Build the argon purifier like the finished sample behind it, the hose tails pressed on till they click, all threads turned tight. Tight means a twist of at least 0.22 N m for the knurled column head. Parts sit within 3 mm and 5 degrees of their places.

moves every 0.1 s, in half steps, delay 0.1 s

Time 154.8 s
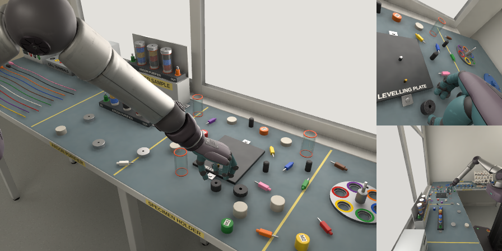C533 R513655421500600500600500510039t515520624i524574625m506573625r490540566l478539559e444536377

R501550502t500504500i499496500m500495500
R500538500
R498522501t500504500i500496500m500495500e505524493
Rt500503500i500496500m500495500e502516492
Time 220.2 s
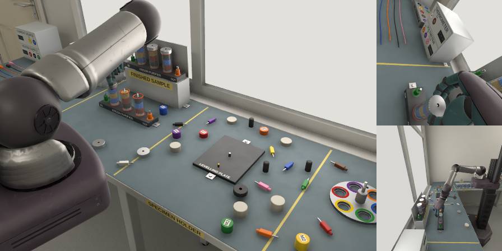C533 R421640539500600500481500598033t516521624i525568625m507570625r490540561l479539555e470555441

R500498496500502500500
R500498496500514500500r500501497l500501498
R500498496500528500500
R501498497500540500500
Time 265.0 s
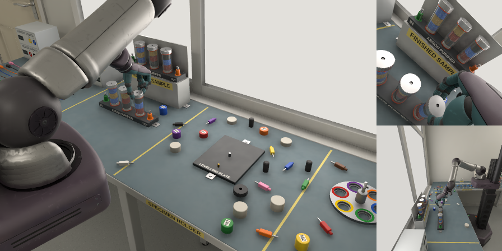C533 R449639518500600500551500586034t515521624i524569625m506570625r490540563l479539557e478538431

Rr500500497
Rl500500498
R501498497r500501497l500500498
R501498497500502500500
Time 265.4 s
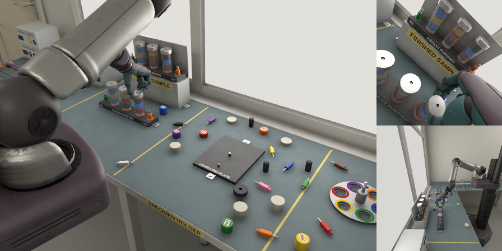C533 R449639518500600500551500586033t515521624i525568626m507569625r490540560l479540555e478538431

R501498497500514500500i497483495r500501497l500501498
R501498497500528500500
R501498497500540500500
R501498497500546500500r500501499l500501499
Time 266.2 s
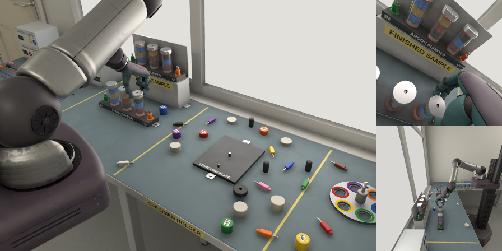C533 R449639518500600500577500564033t514520624i525568625m507569625r490542556l478542551e471540436

R500498496500548500500
R500498496500548500500e472528523
R500498496500548500500t505532490r499501499l500500499
R502498495500548500500
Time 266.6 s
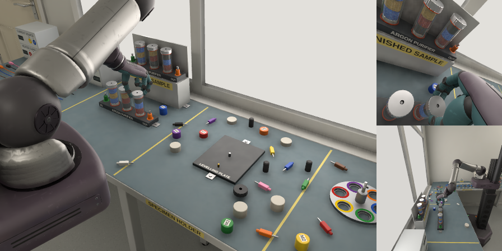C533 R449639518500600500591500542033t513520624i525568625m507570625r490542556l478542551e467543439

R500498496499548498500
R500498496499548498500
R500498496500548500500
R500498496500548500500
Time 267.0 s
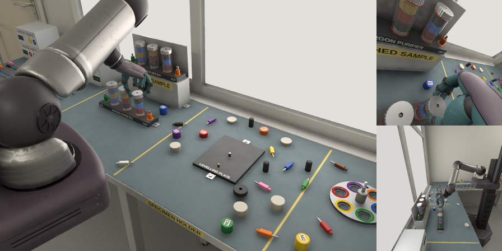C533 R449639518500600500599500517033t513520624i525568625m507570625r489543556l478542551e462547443

R499498494500548500500
R499498494500548500500t507532490
R499498494500550500500
R499498494500550500500
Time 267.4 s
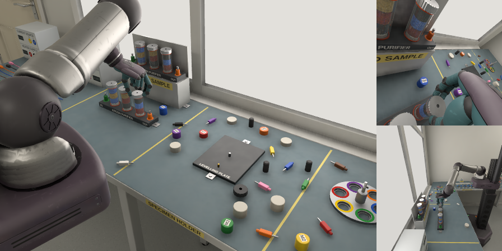C533 R449639518500600500600500492033t512521624i525567625m507570625r489543556l478542551e457551445

R499498494500550500500t509532490
R499498494500548500500
R499498494500548500500
R499498494500550500500t511532490
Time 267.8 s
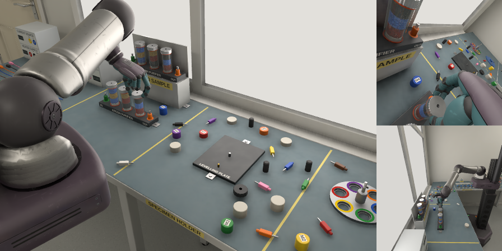C533 R450639518500600500594500466033t511521624i525567625m508570625r489543556l478542551e453557447

R499498494500550500500
R499498494500548500500t513532490
R499498494500536500500
Rt515532490
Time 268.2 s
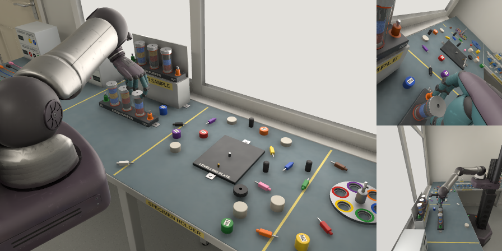C533 R450639518500600500583500444032t510521624i526566625m507570625r489543556l478542551e447563449

hold
Rt517532489m498483493
hold
hold
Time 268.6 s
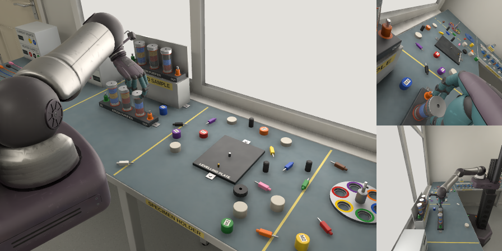C533 R450639518501600500580500439032t511521624i526567625m506569625r489543556l478542551e446564449

R499496494t508517497i497492498m500492498
Rt499500500i500499500m501500500
Rt499498500i500502500m501502500
R498496497t499497500i500504500m500504500
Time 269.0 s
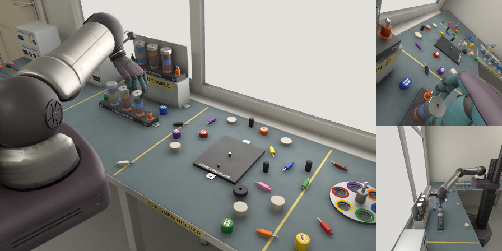C533 R450639517501600500579499439035t511519624i527568626m507570625r489543556l478542551e446564449

Rt501492500i500512500m500511500r500499502l500499501
Rt503493500i498513499m500508500r501497503l501498505
Rt504497500i498507500r500498506l501499504
Rt503501500i498501500r500499504l501498504
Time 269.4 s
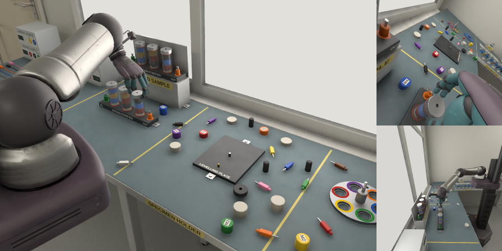C533 R449639517500600500579500438053t512512624i525580625m507579625r490541558l478540554e446564449

R500488496l501499504
R500472496r500500502l501500504
R496444493r500500502
R486418487r500500502l500500502
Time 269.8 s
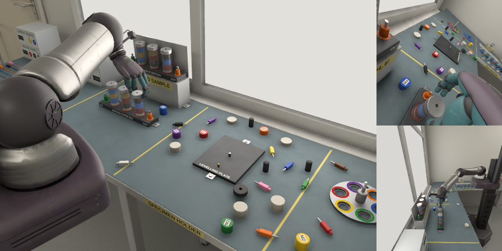C533 R449637517500600500579500438052t514513624i524580626m507580625r490540563l479539558e446562449

R477410483501492502500r500500502
R471426482500478500500r500500502
R472450479500464500500r500500502
R472468479500454500500
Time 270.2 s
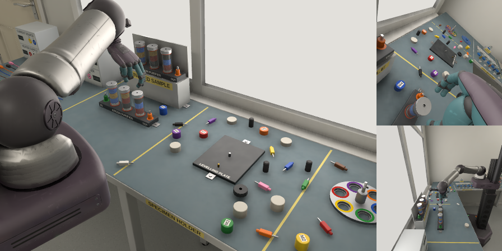C533 R446625515500600500582500443052t514513624i524580626m507580625r490540565l478539560e450551447

R467476477500452500500
R465480474500450500500
R460482474500452500500
R459484472500450500500
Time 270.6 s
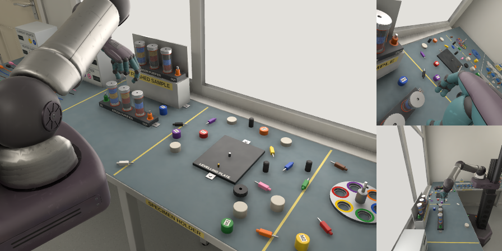C533 R442621513500600500593500463052t514513624i524580626m507580625r490540566l478539560e453545445

R457486473500452500500
R456488472500450500500
R459490472500452500500
R460492474500452500500
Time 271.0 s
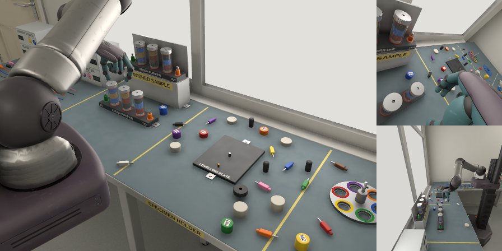C533 R434619509500600500600500493052t514513624i524580626m507580625r490540566l478539560e457536441

R467502477500460500500
R474514482500472500500
R483520487500484500500
hold
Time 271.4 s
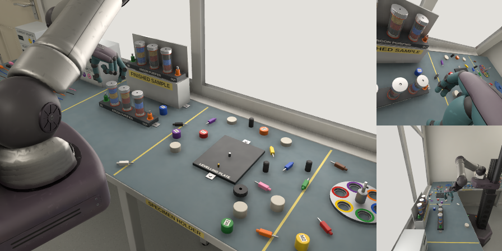C533 R429620506500600500599500514052t514513624i524580626m507580625r490540566l478539560e458534440

hold
hold
hold
hold
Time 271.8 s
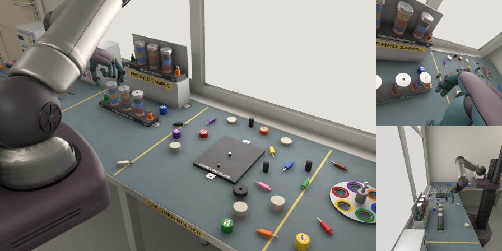C533 R428621505500600500599500516052t514513624i524580626m507580625r490540566l478539560e458534440

hold
hold
hold
hold
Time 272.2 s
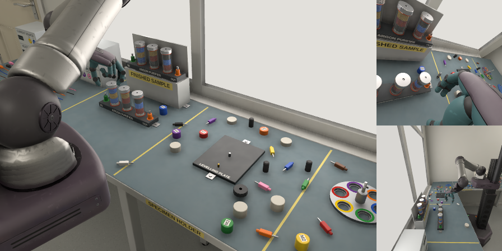C533 R428622505500600500599500516052t514513624i524580626m507580625r490540566l478539560e458534440

hold
hold
hold
hold
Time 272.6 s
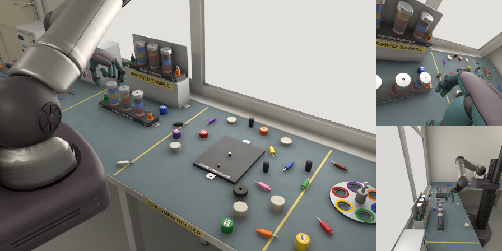C533 R428622505500600500599500516052t514513624i524580626m507580625r490540566l478539560e458534440

done
